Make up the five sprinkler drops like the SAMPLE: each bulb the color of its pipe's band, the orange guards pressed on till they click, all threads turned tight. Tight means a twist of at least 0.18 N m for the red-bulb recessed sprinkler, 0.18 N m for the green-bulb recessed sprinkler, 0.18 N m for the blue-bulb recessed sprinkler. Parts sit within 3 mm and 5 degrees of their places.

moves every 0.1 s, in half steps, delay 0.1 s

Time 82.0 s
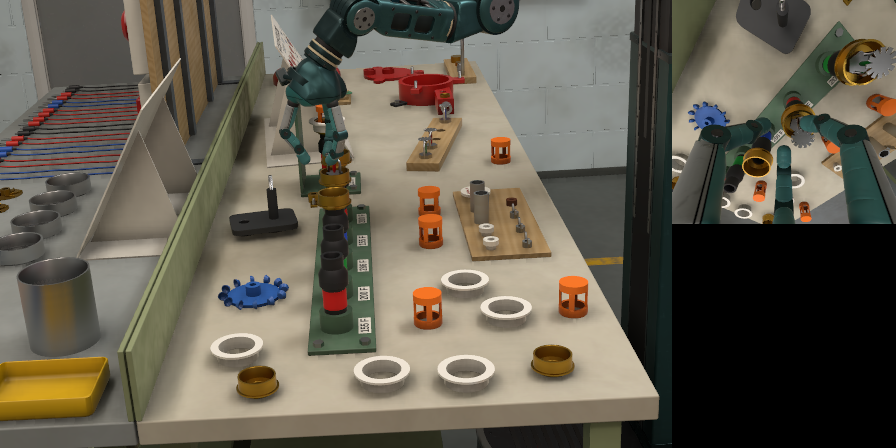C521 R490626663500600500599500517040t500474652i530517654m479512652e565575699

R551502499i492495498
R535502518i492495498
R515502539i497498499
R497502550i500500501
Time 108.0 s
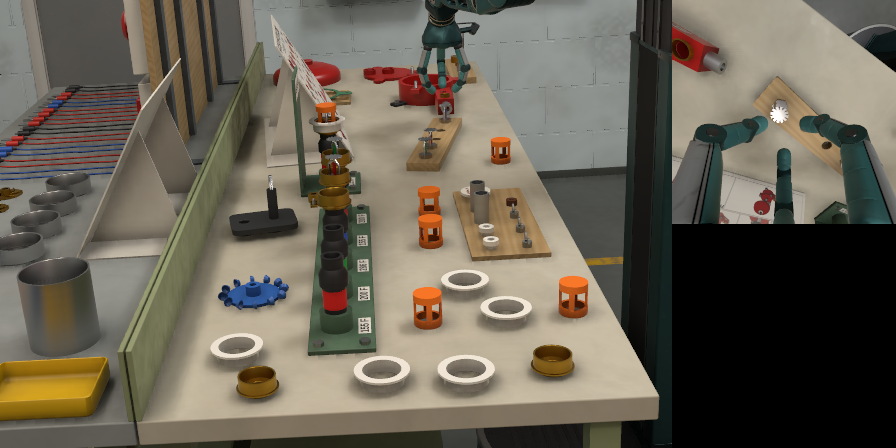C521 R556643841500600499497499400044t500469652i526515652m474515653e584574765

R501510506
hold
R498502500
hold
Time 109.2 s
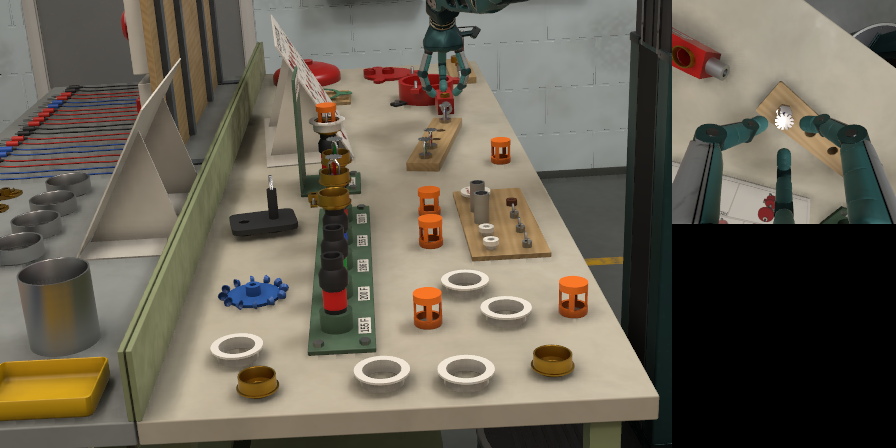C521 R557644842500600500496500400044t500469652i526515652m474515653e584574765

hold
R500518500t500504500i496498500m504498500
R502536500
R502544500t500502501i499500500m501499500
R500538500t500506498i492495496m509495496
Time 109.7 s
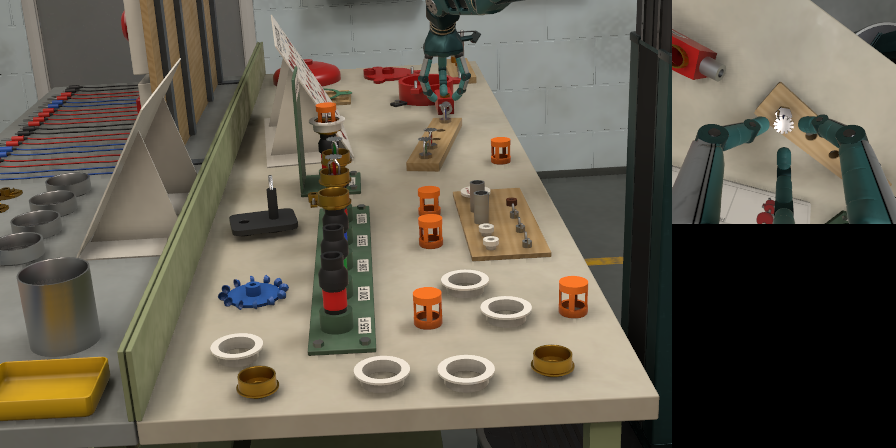C521 R557649842500600500496500400037t500473652i523513653m476514653e583572767

R500522500t500501500i499500500m501499500
Rt500504498i494497498m506496498
R500500498t500499501i503502502m497502502
Rt500499501
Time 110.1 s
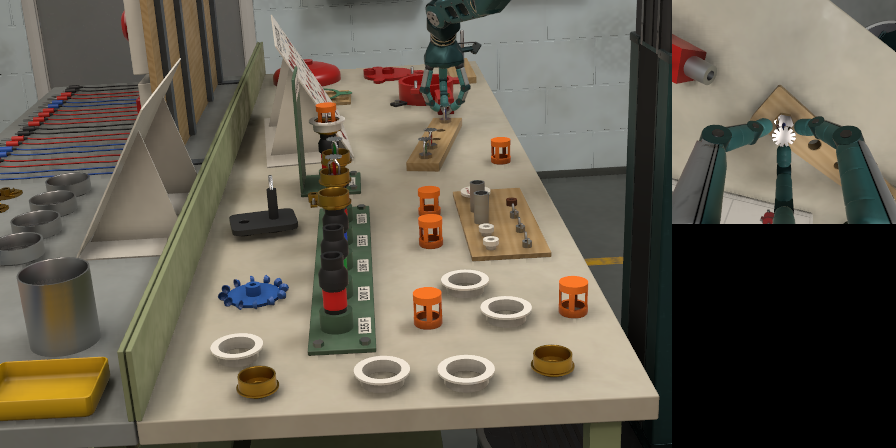C521 R557653842500600500496500400031t500475652i520512651m480512652e582571768

Rm497502501
Rt500501500i499499500m502499500
Rt500505500i496498500m505497500
hold
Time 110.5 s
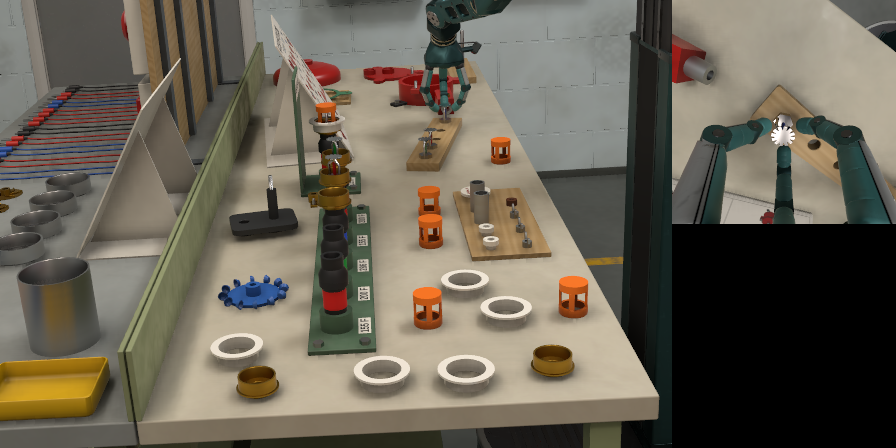C521 R557653841500600500496500400033t500475652i521512652m479512652e582571768

Rt500505500i496498500m504497500
Rt500501500i499500500m501499500
R500500500t500503498i496498498m505497497
hold
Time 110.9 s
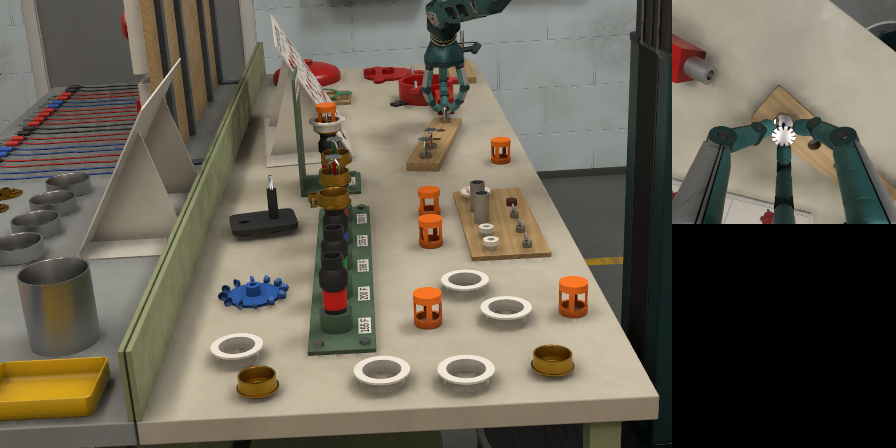C521 R557653841500600500496500400025t500479653i518511653m482510653e582571768

R500496500t500505498i495497498m506496497
R500492502
R500486500
R500480500
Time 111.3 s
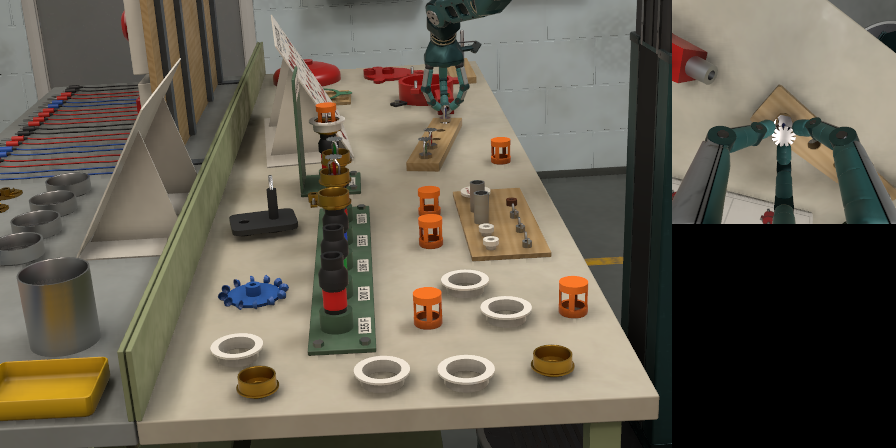C521 R557652842500600500496500400024t500480652i518510652m483510652e583572768

R500470500
R499462496
R494462477500492500500i494497498
R490468452500484500500t500505498i494496497m507496497
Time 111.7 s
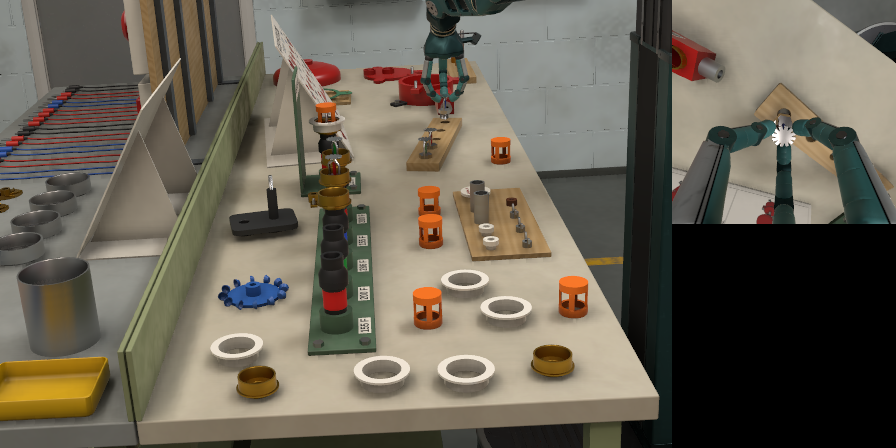C521 R557646841500600500496500400024t500480652i518510652m483510652e584575763

R486464427500476500500t500506498
R481456409498470500500
R479450401498466500500
R479450401498466500500i494496497
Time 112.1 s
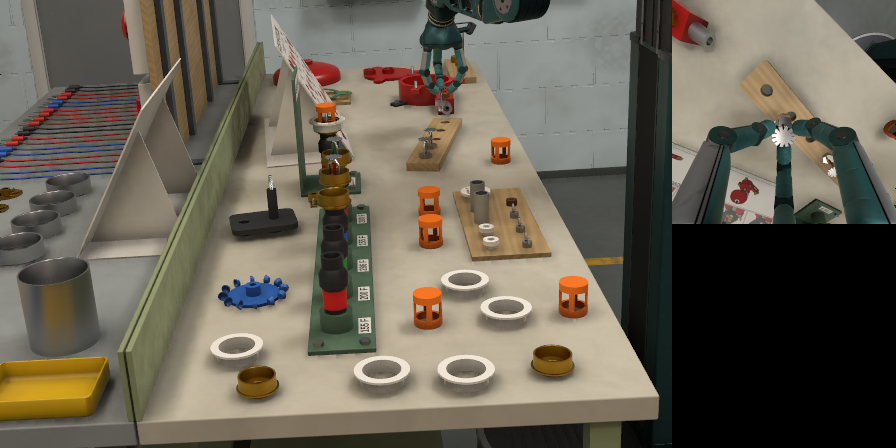C521 R553637825500600500515500401023t500480652i517510652m483510652e589583748

R479450399498466500500
R480452403498468500500
R482458416498472500500
R485468434498478500500
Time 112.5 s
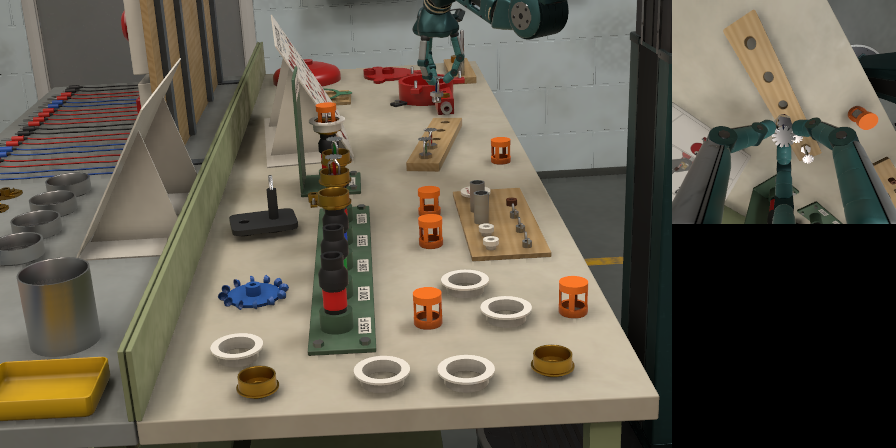C521 R549627804500600501538501408023t500480652i517510652m483510652e594587735

R489478457498484500500
R494488475498490500500
R498494487
R497496493500498500500
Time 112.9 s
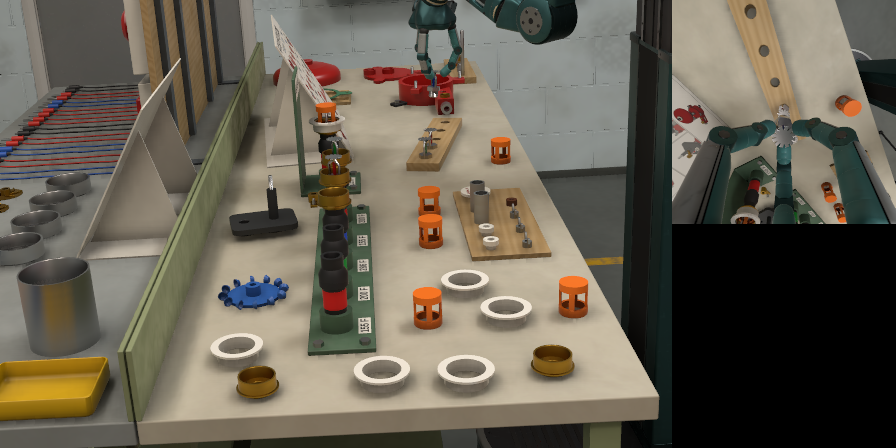C521 R547623796501600500548500412020t500481652i517510652m485508651e595587732

Ri494496497m502498499
hold
hold
B500500502
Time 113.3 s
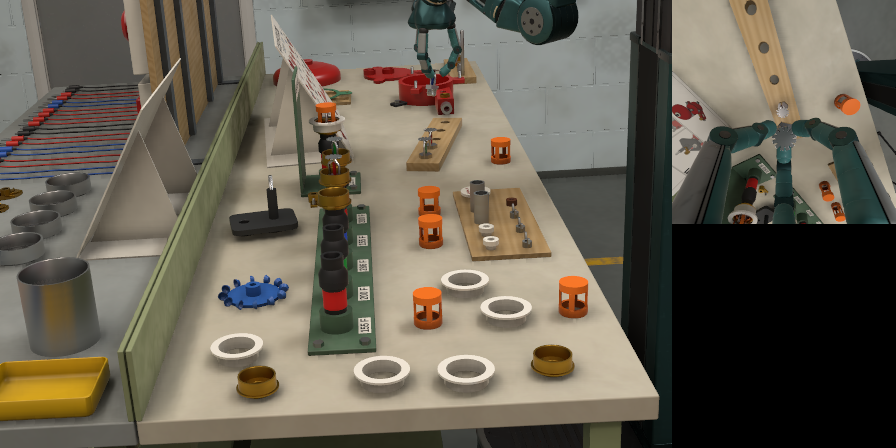C521 R547623795501600500548500412020t500481652i517510652m486508651e595587732

B500500506
Ri494495497 B500500513
Ri494495498 B500500521
Ri494495498 B500500529
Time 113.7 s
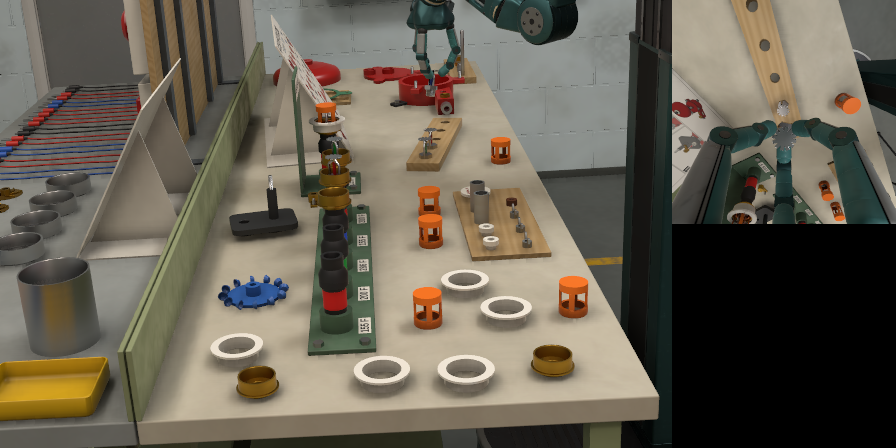C521 R545623793500600500550500414020t500481652i517510652m486508651e595587731

Ri494495498m502499500 B500500536
Ri494495497 B500500542
Ri494495497 B500500548
R501500498i495495497m503498499 B500500554
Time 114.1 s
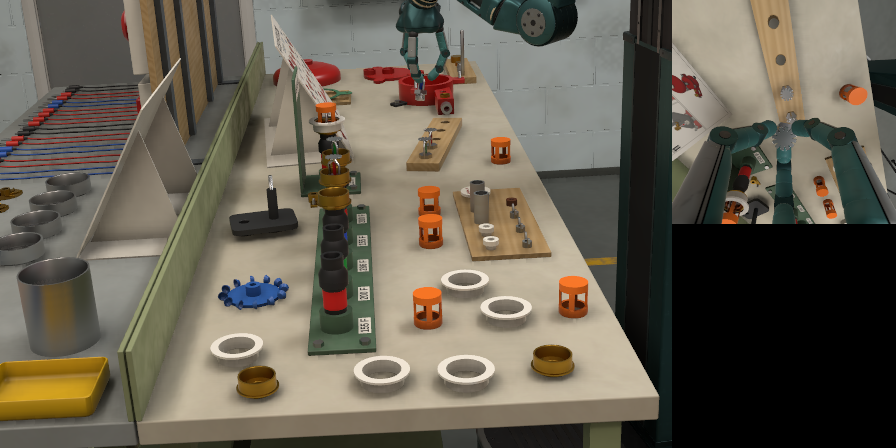C521 R538623784500600500559500420020t500481652i517510652m485508652e594587728

Ri495494497 B500500560
Ri494494497 B500500564
R498498499i494494497 B500500569
Ri494494497m502499499 B500500573
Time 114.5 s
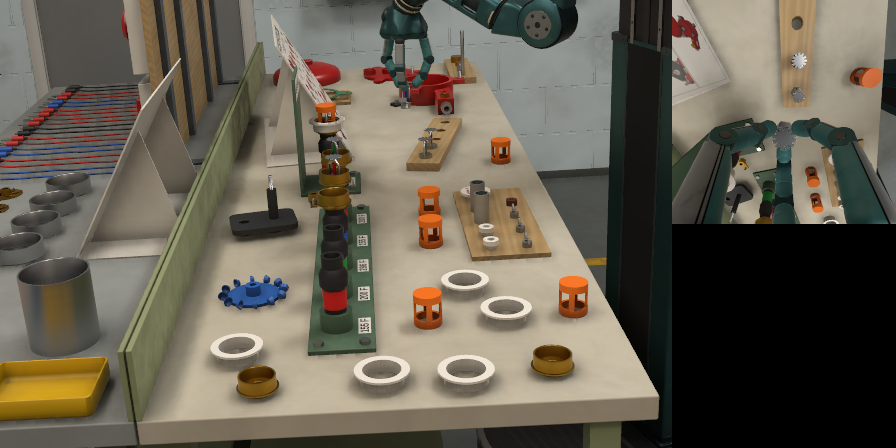C521 R528623768500600501573500432020t500481652i517510652m486508652e594587722

Ri494494497 B500500577
R501500498i494494497 B500500580
Rt500505498i494494497 B500500583
Ri494494497 B500500585
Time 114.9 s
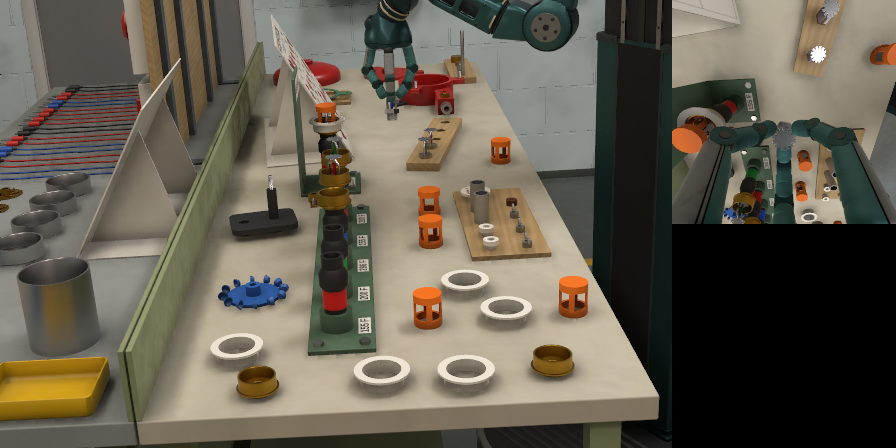C521 R521623744500600501587500450020t500481652i517510652m485508652e595587715

Ri494494497 B500500586
Ri494494496 B500500587
Ri494494496 B500500587
Ri494494496 B500500586
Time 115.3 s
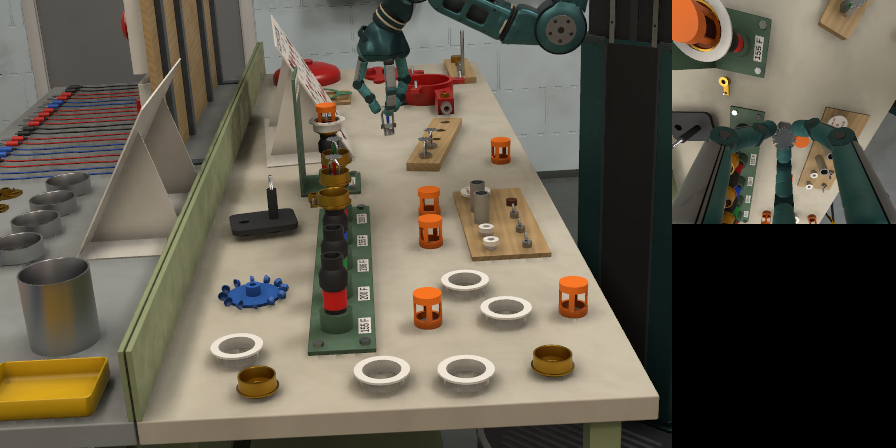C521 R518623721500600501595500470020t500481652i517510652m485508652e597587709

Ri495494497 B500500586
R500500500498498501500i495494497 B500500584
Ri495494497 B500500582
Ri495494497 B500500578
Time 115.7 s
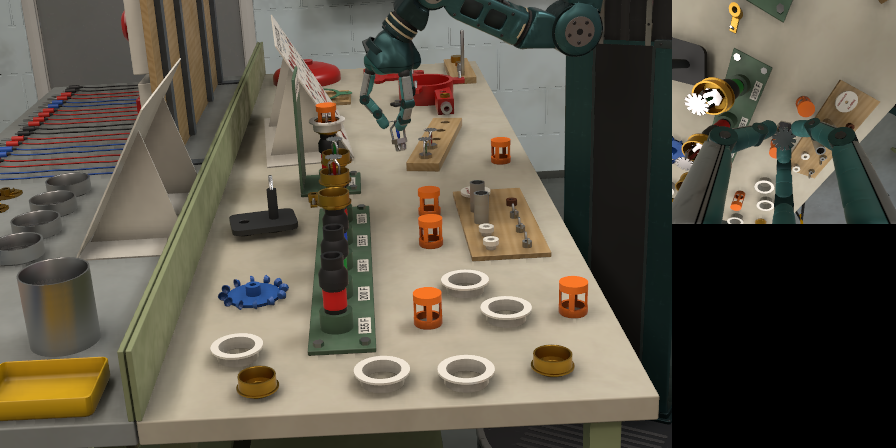C521 R523623692500600500600500499020t500481652i516509652m485508652e602587702

Ri495494497m502499499 B500500575
Ri495494497 B500500570
Ri495494497 B500500565
Ri495494497 B500500561
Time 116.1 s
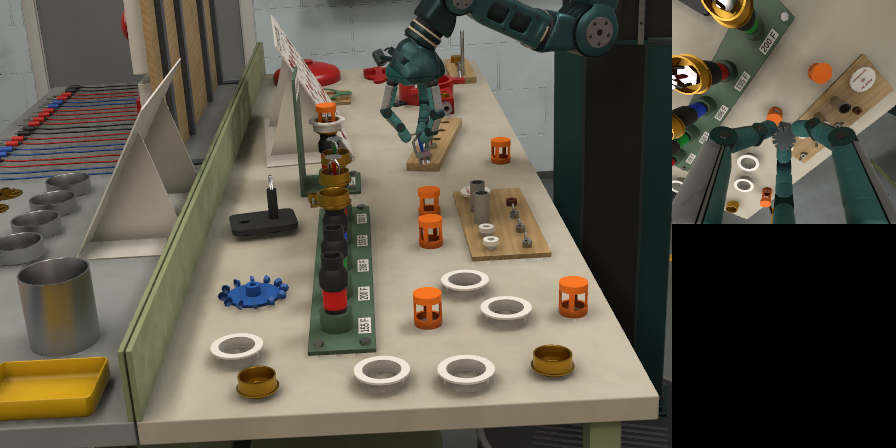C521 R532623671500600500598500520020t500481652i516509652m485509652e607587698

Ri495494497 B500500555
R500498502i495494497 B500500549
Ri495494497 B500500543
Ri495494497 B500500537
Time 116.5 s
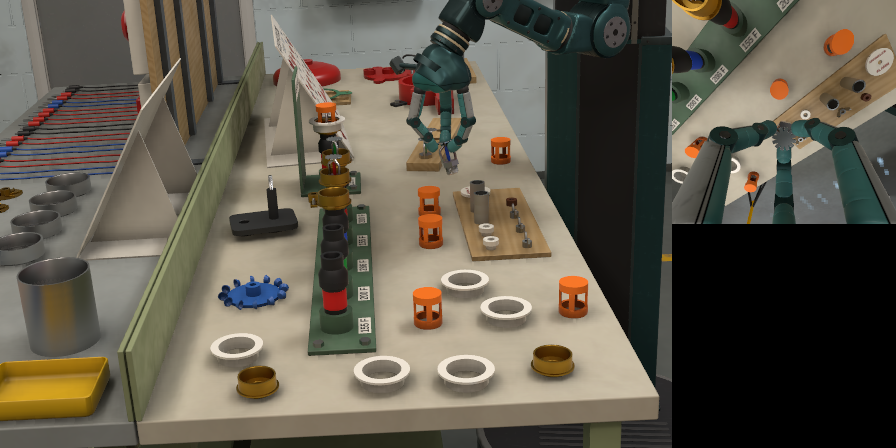C521 R541623657500600500593500536020t500481652i516509652m485509652e611587696

R498500500i495494497 B500500529
R498500500500502500500i495494497 B500500522
Ri495494497 B500500516
R500500502i495494497 B500500509
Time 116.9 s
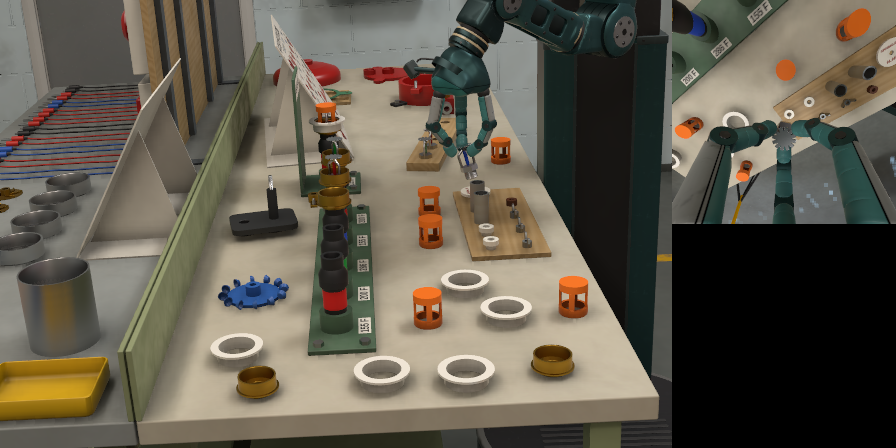C521 R547623650500600500591500542020t500481652i516509652m485509652e613587695

Ri495494497 B502500503
Rt500506498i495494497 B509500500
Ri495494497 B519500499
Ri495494497 B529500499
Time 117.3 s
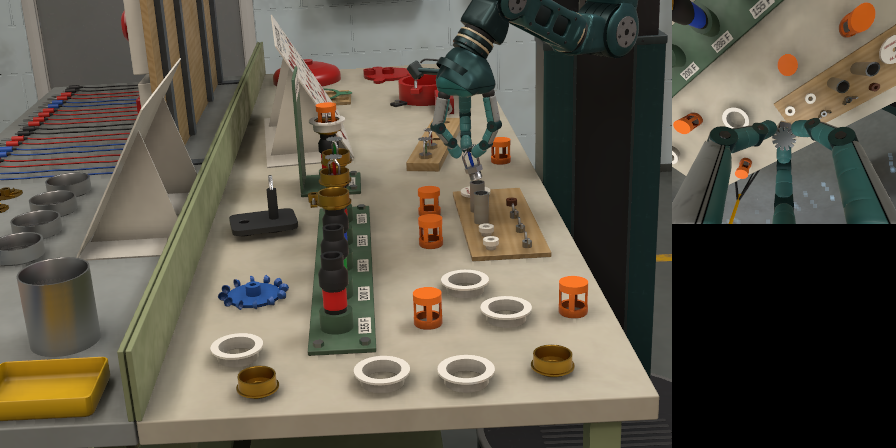C521 R547622648500600499590501543020t500481652i517510652m485509652e613587691

Rt500505498i495494497 B538500499
Ri495494497 B547500499
Ri495494497 B554500499
Ri495494497 B560500499
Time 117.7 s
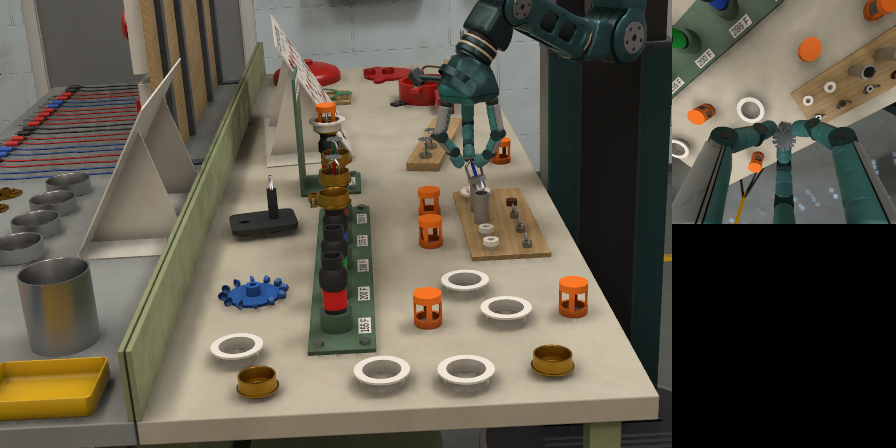C521 R547623631500600500590500543020t500481652i517510652m485509652e613587672

Ri495494497 B565500499
Ri495494497 B569500500
Ri495494497 B570500500
Ri495494497 B570500499
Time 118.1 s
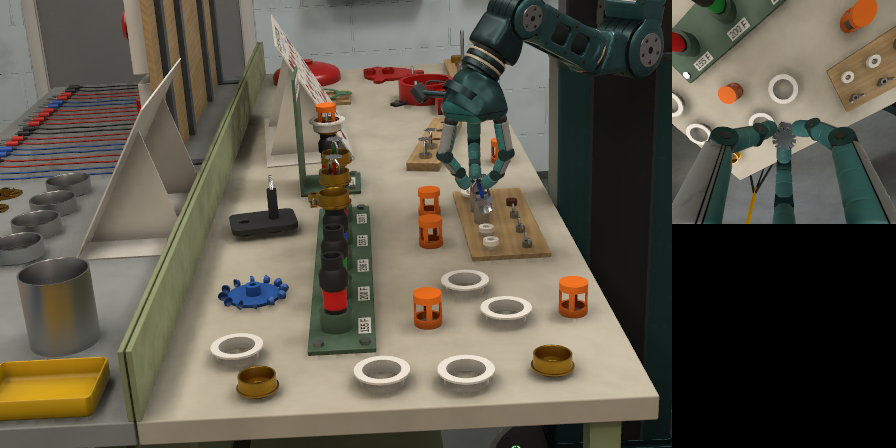C521 R546623603500600500590500543020t500481652i517510652m485509652e612587644

Ri495494497 B569500499
Ri495494497m502499499 B566500499
Ri495494497 B562500500
Ri495494497 B557500500
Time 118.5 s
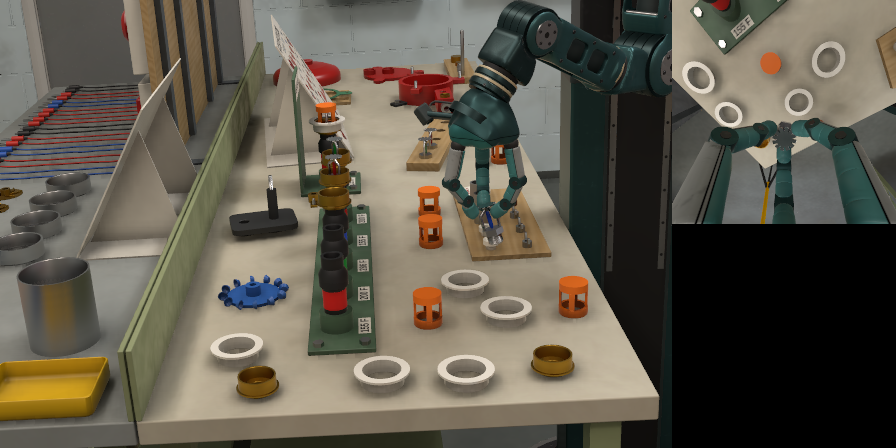C521 R545623574500600500590500543020t500481652i517510652m485509652e611587616

Ri495494497 B551500500
Ri495494497 B543500499
Ri495494497 B533500499
Ri495494497 B523500500
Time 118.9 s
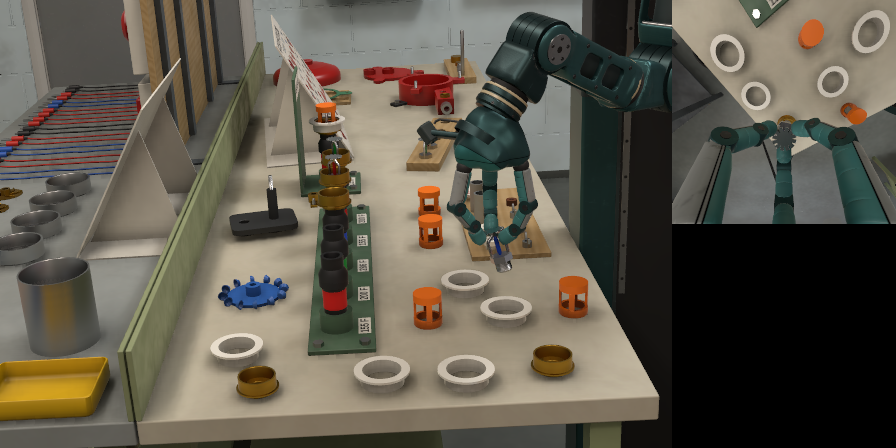C521 R545623555500600500590500543020t500481652i517510652m485509652e611587600

Ri495494497 B514500500
Ri495494497 B505500499
Ri495494497 B500500492
Ri495494497 B499500483
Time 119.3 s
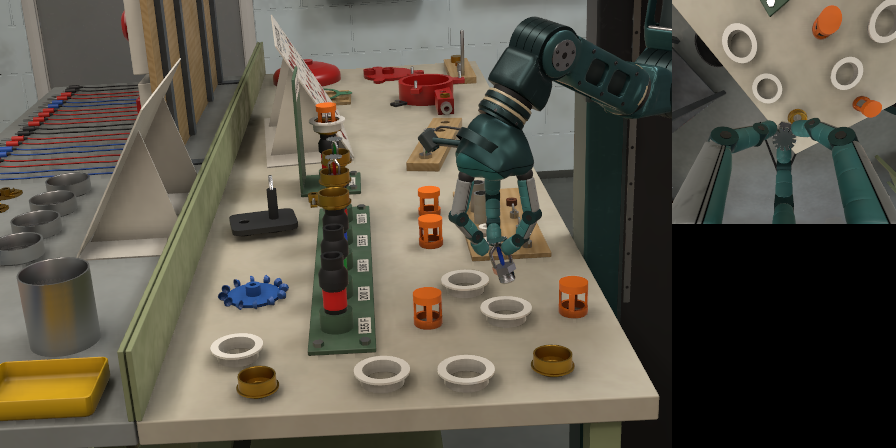C521 R544623548500600500590500543020t500481652i517510652m485509652e610587593

Ri495494497 B500500471
R498500500i495494497 B500500461
Ri495494497 B500500452
Ri495494497 B500500444
